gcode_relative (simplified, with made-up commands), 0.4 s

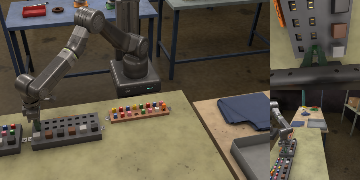R 452 -536 60, 1 -1 -100, 100 -1 1, 12. Base. Camera 1478 -339 971, -78 18 -60, 23 97 0

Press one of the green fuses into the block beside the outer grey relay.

G91 G1 X0.0 Y0.1 Z-2.8 A0.0 B0.0 C0.0 S0.4
